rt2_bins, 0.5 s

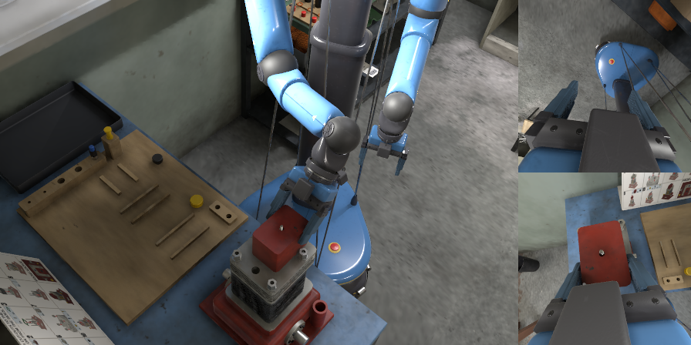R 585 73 1098, 61 -25 -75, -37 -93 0, 78. L 160 216 891, 0 0 -100, 0 -100 0, 94. Base. Camera 1188 216 2040, -59 -21 -78, -35 93 2

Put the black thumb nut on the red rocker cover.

0 128 128 127 128 128 128 0 128 128 128 128 128 128 0 128 128 128
